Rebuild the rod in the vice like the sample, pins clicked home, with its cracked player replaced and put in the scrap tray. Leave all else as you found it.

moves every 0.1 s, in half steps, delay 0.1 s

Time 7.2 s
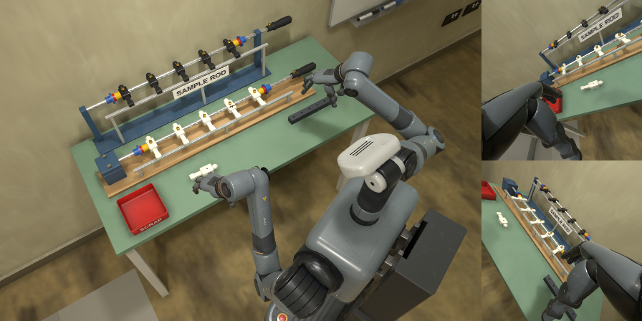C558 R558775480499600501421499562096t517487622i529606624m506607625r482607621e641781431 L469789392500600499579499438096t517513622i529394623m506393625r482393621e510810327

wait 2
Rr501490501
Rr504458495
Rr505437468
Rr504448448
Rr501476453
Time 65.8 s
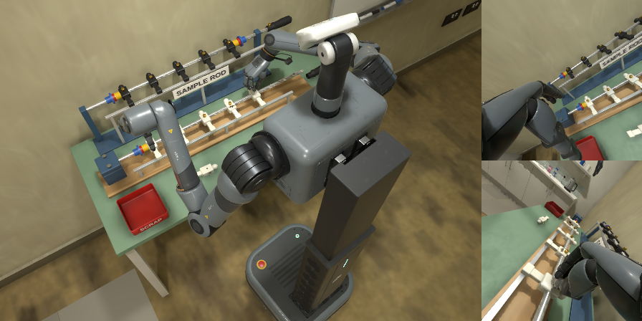C558 R501815531493600497414493449000t516537623i524552624m506556625r487542557e594748499 L412757429500600499561499421096t517513622i529394623m506393625r482393621e464776366

R502502500
R502502500
hold
hold
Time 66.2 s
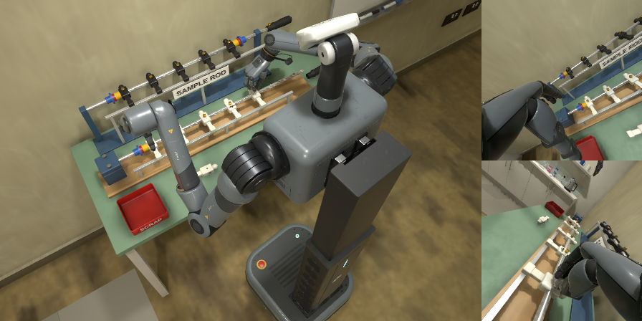C558 R501815531493600497414492449000t516537623i524552624m506556625r487542557e594748499 L412757429500600499561499421096t517513622i529394623m506393625r482393621e464776366

hold
hold
R502490500t504523490i499488494m500486492r500501499
R506480497t503520493i499490496m500488494
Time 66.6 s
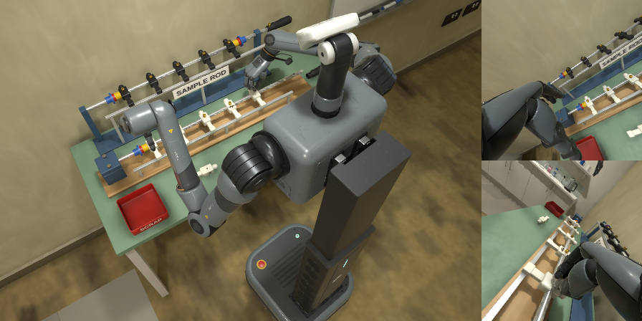C558 R502815531493600497414492449000t516537623i524552624m506556625r487542557e594748499 L412757429500600499561499421096t517513622i529394623m506393625r482393621e464776366

R521482493t503517494i499491496m500489494
R543492486500500498500t502516495i499492497m500490495e546484496
R572504477502500498500t502515495
R591512472502500498500t502514495i499493497m500491496
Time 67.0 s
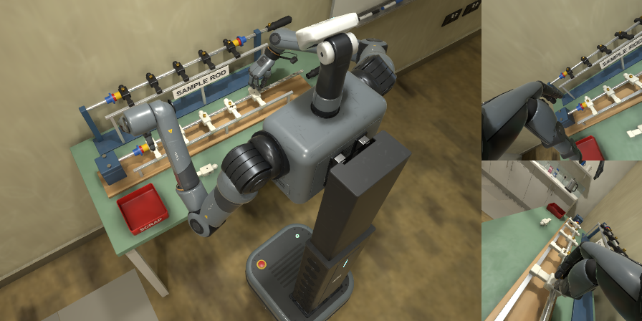C558 R508813529494600498414494449002t516536623i524552624m506556625r486543556e600745498 L412757429500600499561499421096t517513622i529394623m506393625r482393621e464776366

R599524469
R599534467501500496500t502513496
R599540467
R595540470501500496500t501513496i500494498m500492496
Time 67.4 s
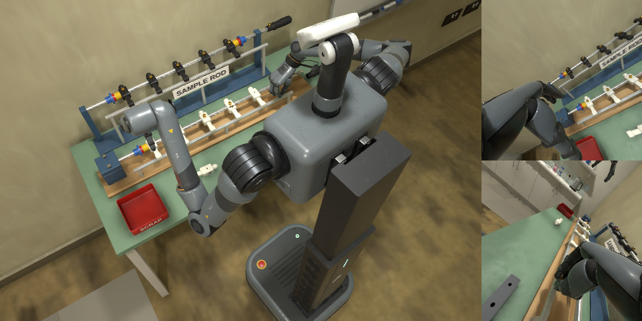C558 R529819522496600500414497449002t516535623i524552624m506555625r486543556e617742493 L412757429500600499561499421096t517513622i529394623m506393625r482393621e464776366

R591538472
R583536473499500496500e543474476
R562532480
R537526487
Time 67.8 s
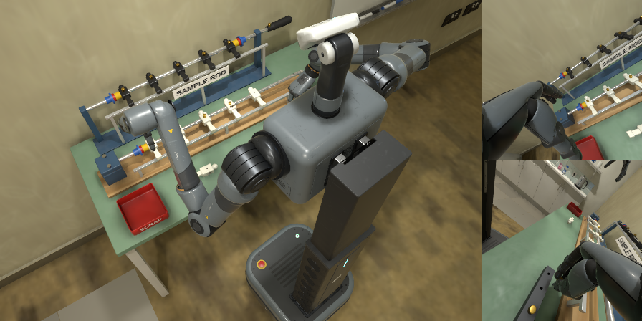C558 R548827517499600500414499449002t516535623i524552624m506555625r486543556e629737486 L412757429500600499561499421096t517513622i529394623m506393625r482393621e464776366

R515514494
R504504499
hold
hold
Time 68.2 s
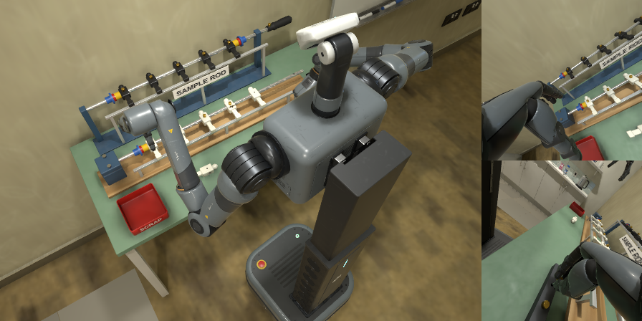C558 R551829516499600500414499449002t516535623i524552624m506555625r486543556e631736485 L412757429500600499561499421096t517513622i529394623m506393625r482393621e464776366

R500500500502500500500
hold
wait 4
R500498498
hold
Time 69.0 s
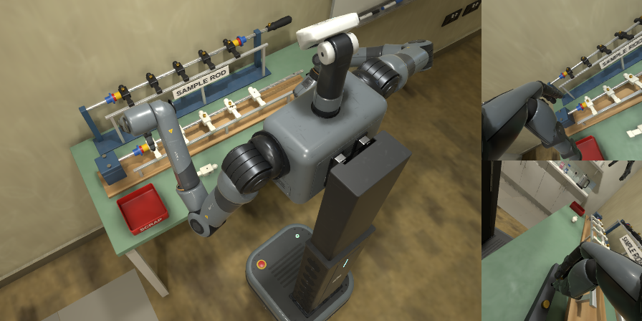C558 R551830516499600501414499449002t516535623i524552624m506555625r486543556e631736485 L412757429500600499561499421096t517513622i529394623m506393625r482393621e464776366

R498498500t501512496
hold
hold
hold
R500504500
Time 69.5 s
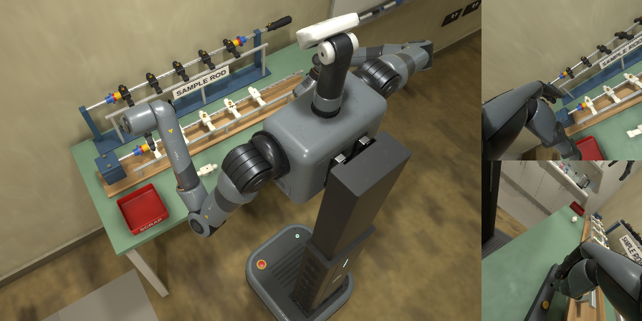C558 R551829516499600501414499449002t516535623i524552624m506555625r486543556e631736485 L412757429500600499561499421096t517513622i529394623m506393625r482393621e464776366

R498510500
R496512501500498500500
R498510500
R500510500
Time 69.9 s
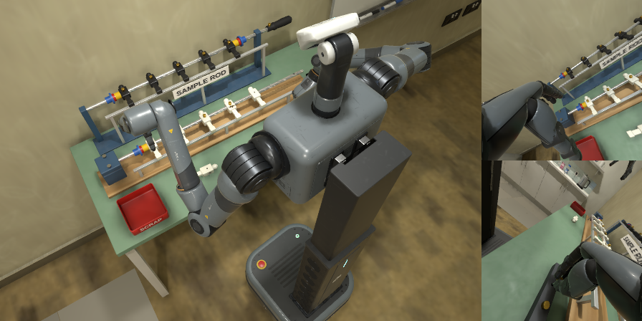C558 R551831516499600501414499448002t516535623i524552624m506555625r486543556e630738485 L412757429500600499561499421096t517513622i529394623m506393625r482393621e464776366

R500512500
R500512500
R500508500
hold
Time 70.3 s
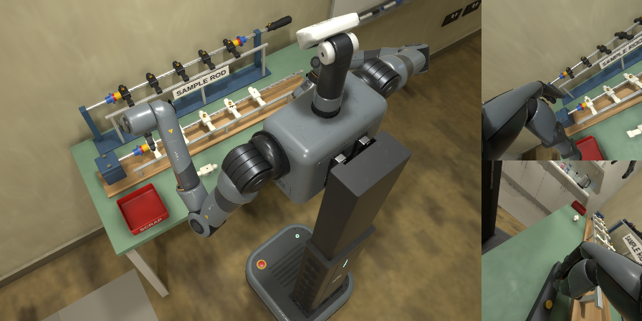C558 R551834516499600500414499448002t516535623i524552624m506555625r486543556e629739485 L412757429500600499561499421096t517513622i529394623m506393625r482393621e464776366

hold
R500510500
R500520500t501509497i500495498m500495497
R500516500t500503499i500498499m500498499
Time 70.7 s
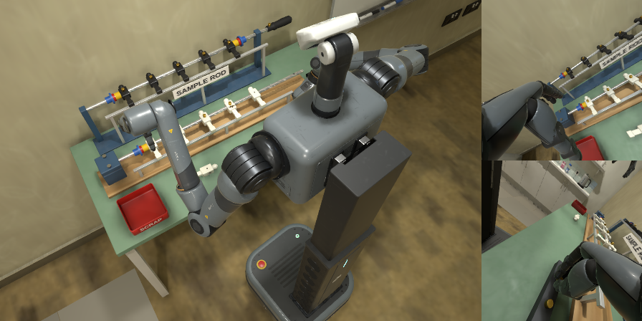C558 R551835516499600501414499448002t516535623i524552624m506555625r486543556e629740484 L412757429500600499561499421096t517513622i529394623m506393625r482393621e464776366

R500506500t500499500i500501500m500501500
R500502500t500499500i500502500m500501500
Rt500498500i500502500m500502500
Rt500498500i500503500m500502500
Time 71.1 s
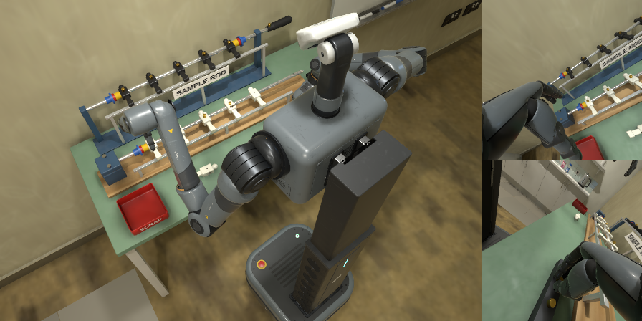C558 R551837516499600501414499448006t516533624i524553624m506557625r486543556e628742484 L412757429500600499561499421096t517513622i529394623m506393625r482393621e464776366

R500496500t500498500m500502500
R494480501t501492500i501511501m500508500r500499503
R484462502t501488500i501515501m500513500r500499505
R458456505t501491500i501514500r500500506
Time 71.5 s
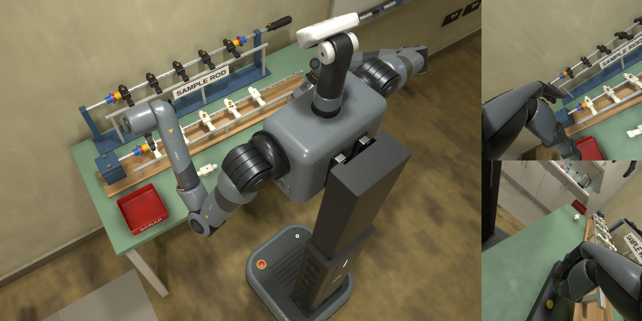C558 R550834516499600501414499448017t516528624i525560625m506563625r486542557e629741484 L412757429500600499561499421096t517513622i529394623m506393625r482393621e464776366

R432458507500498498500t500496500r500499505
R414456509r500499505
R408456510500498500500
R407456510500496500500r500499503
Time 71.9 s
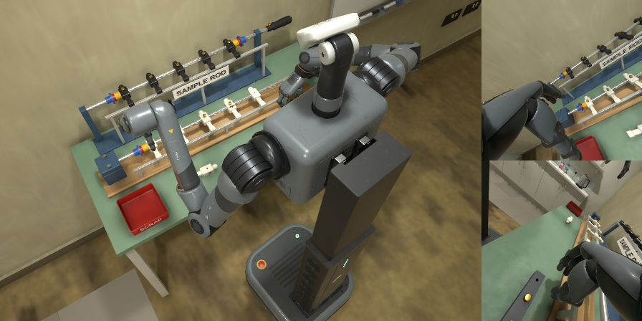C558 R535824518500600501415500447033t517522624i526571624m506572625r487541564e624741489 L412757429500600499561499421096t517513622i529394623m506393625r482393621e464776366

R407456510
R408458510500498502500e437508530
R412464509500498502500
R430470507
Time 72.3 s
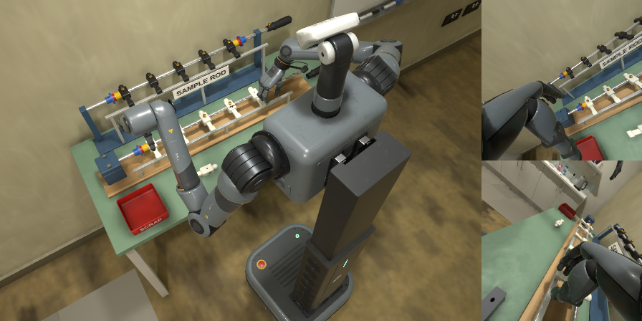C558 R515815520499600501416500446033t517522624i526571624m506572625r487540566e611744495 L412757429500600499561499421096t517513622i529394623m506393625r482393621e464775366

R452480504502498500500
R478490503
hold
R502500500
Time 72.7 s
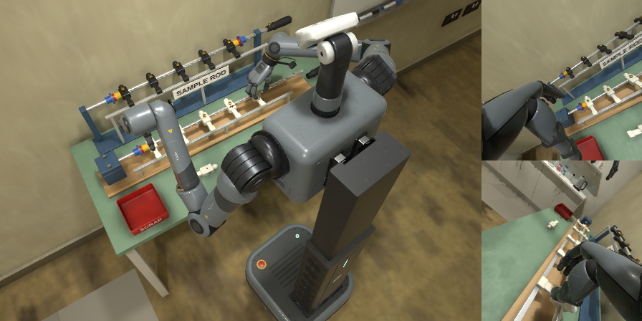C558 R506812521500600501417500445033t517522624i526571624m506572625r487540566e603745498 L412757429500600499561499421096t517513622i529394623m506393625r482393621e464775366

R500500500
hold
hold
hold
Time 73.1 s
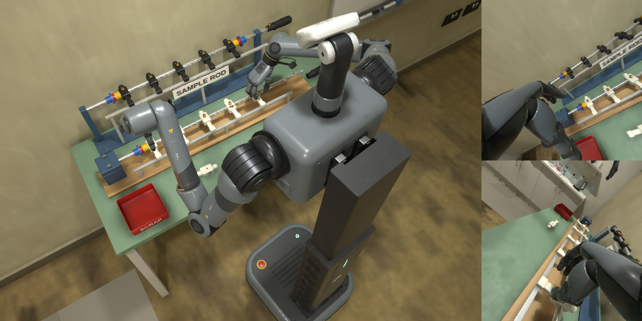C558 R506812521499600501417500445033t517522624i526571624m506572625r487540566e603745498 L412757429500600499561499421096t517513622i529394623m506393625r482393621e464775366

hold
R502516500
R502534500498500500500
R500544498
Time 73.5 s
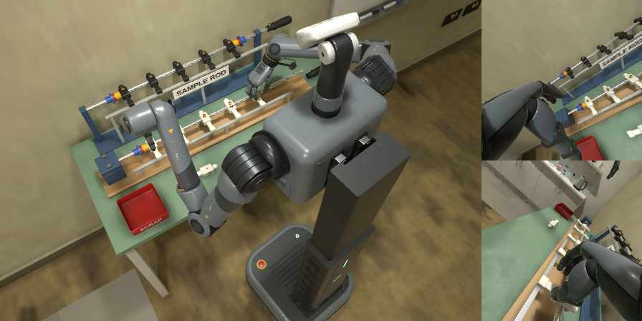C558 R507814521499600501417500445033t517522624i526571624m506572625r487540566e602745498 L412757429500600499561499421096t517513622i529394623m506393625r482393621e464775366

R498544498
R500540500
R500532500t500503500i500498500m500496499
R500520500t500505500i500496500m500494499
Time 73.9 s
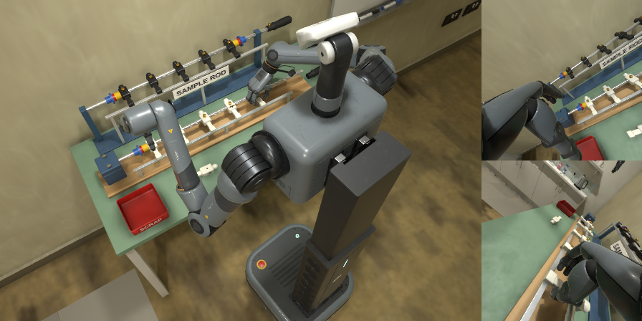C558 R506823521499600500417500445033t517522624i526571624m506572625r487540566e600749496 L412757429500600499561499421096t517513622i529394623m506393625r482393621e464775366

R500510498t500505500m500494500
Rt500505500i500496500m500495500
Rt500504500i500496500m500495500
Rt500504500i500496500m500495500
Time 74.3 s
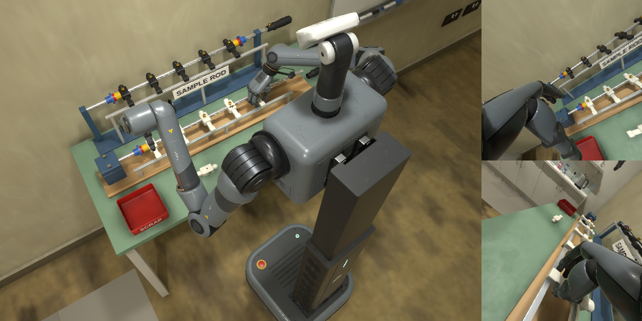C558 R506825520499600500417499445022t517527624i525567624m506565625r487540566e599750496 L412757429500600499561499421096t517513622i529394623m506393625r482393621e464775366

Rt500504500i500496500m500495500
Rt500500499i500498500m500495500
Rt501505499m500498499
Rt502518494i499493497m500493496r500500498
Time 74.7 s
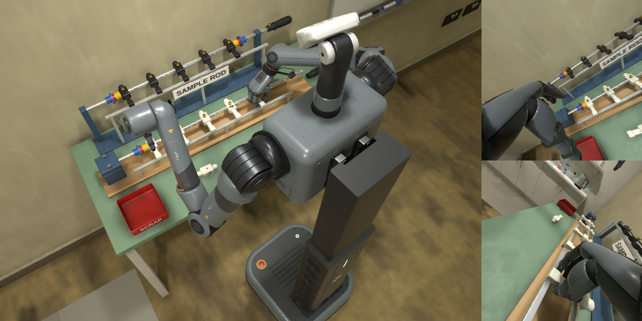C558 R506825520499600500417499445017t517528624i525564625m506560625r487540566e599750496 L412757429500600499561499421096t517513622i529394623m506393625r482393621e464775366

Rt503530489i499487496m500489494r500500497
Rt504532487i499485495m500486493
Rt504530487r500500497
Rr500500497
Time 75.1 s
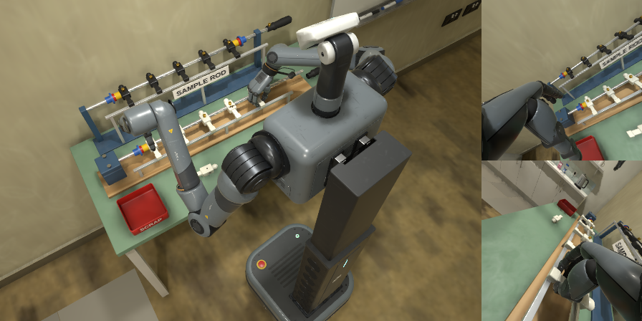C558 R506825520499600500417499445013t517532623i525564624m506560624r487540563e599750496 L412757429500600499561499421096t517513622i529394623m506393625r482393621e464775366

hold
Rr500500497
hold
R502500502
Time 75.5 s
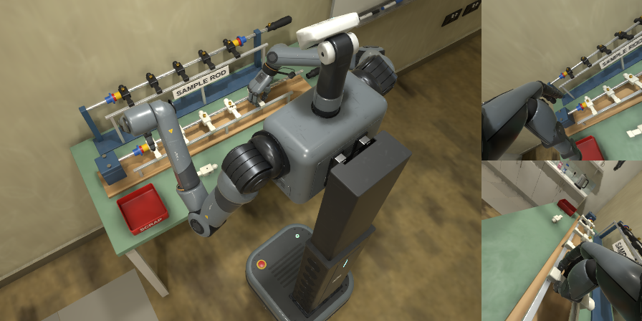C558 R506825520499600500417499445013t517532623i525564624m506560624r487540560e599750496 L412757429500600499561499421096t517513622i529394623m506393625r482393621e464775366

R518498512t504529488m500485493r500501498
R537498523
R557498535
R570498541r500501499
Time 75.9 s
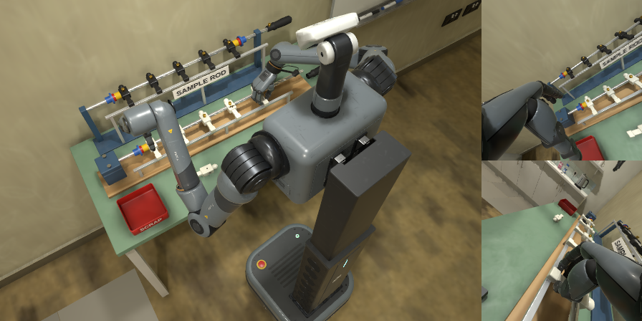C558 R512825524499600500417500445013t517532623i525564624m506560624r487541558e601749496 L412757429500600499561499421096t517513622i529394623m506393625r482393621e464775366

R574500545
R577500547
R576500545e527480503
R574500545
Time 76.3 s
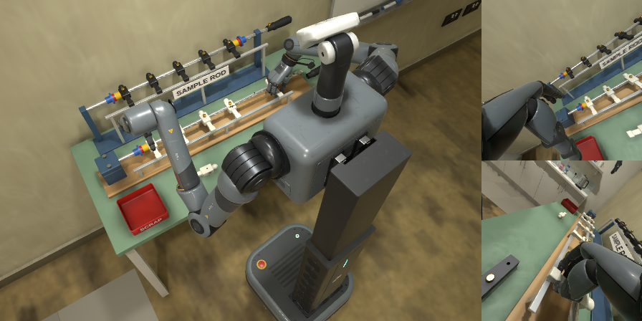C558 R528825533499600500417499445013t517532623i525564624m506560624r487542557e608746495 L412757429500600499561499421096t517513622i529394623m506393625r482393621e464775366

R575500547
R574500545
R574500545
R574500545
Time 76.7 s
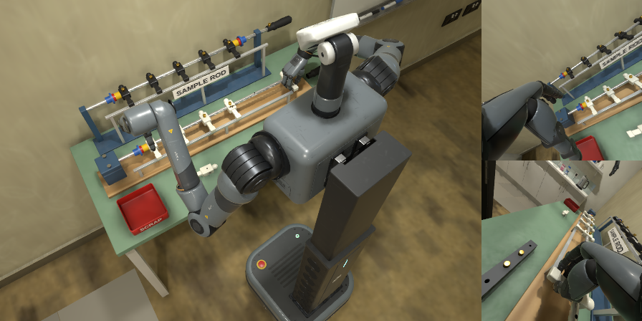C558 R544825543499600500417499445013t517532623i525564624m506560624r487542557e612743495 L412757429500600499561499421096t517513622i529394623m506393625r482393621e464776366

R577500547
R574500545
R572500541
R573502533
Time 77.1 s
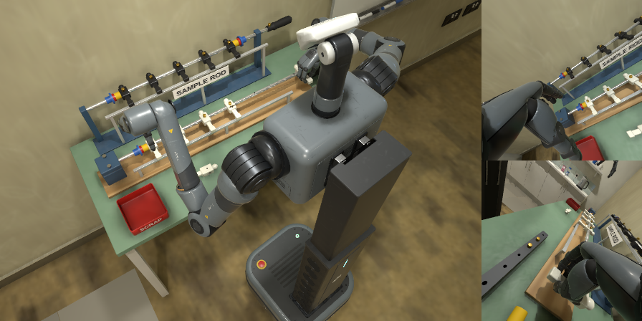C558 R560825553498600500417499445013t517532623i525564624m506560624r487542557e612742495 L412757429500600499561499421096t517513622i529394623m506393625r482393621e464776366

R577504506e522486495
R582506477e550480481
R589510458
R593510452
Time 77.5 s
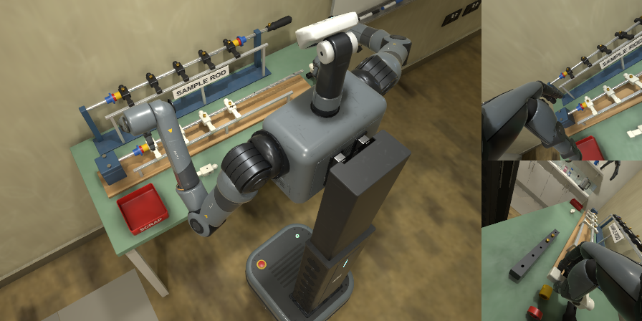C558 R577826552499600501417499445013t517532623i525564624m506560624r487542557e617740494 L412757429500600499561499421096t517513622i529394623m506393625r482393621e464775366

R592510450
R590510450
R589510452
R583514455e537476475
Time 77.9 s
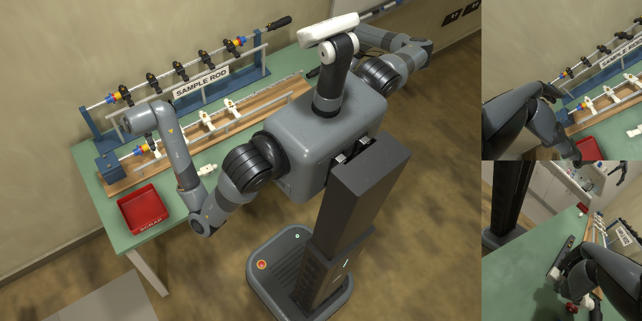C558 R597829542499600501417500445013t517532623i525564624m506560624r487542557e630735486 L412757429500600499561499421096t517513622i529394623m506393625r482393621e464775366

R564528464
R543544476
R525554487t504528488i499484494m500485492r500501499
R507554495
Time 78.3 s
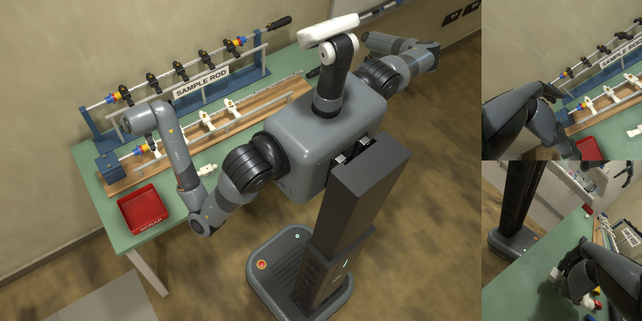C558 R610836535499600501417499445013t517532623i525564624m506560624r487542557e635734482 L412757429500600499561499421096t517513622i529394623m506393625r482393621e464776366

R500540498
R500524500
R500510500
hold
